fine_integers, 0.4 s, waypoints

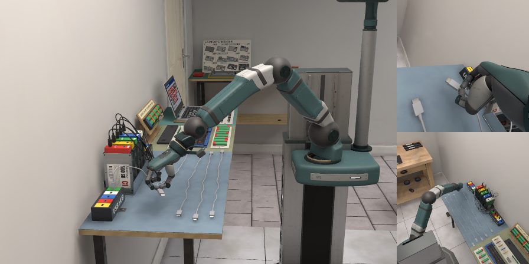R 426 -583 71, 12 -13 -98, 46 -87 17, 0, tips 18 37 106, 19 52 108, 7 45 64. Base. Camera 1790 -327 681, -95 -8 -29, -8 100 -2
42565,-58342,7147,28912,7266,1243,0,1765,3714,10617,1907,5188,10776,650,4459,6398,0,0,0

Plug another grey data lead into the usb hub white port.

42196,-59795,9811,26390,9608,-1112,76,1861,4390,10307,2004,4633,10460,647,4479,6351,33,0,-1
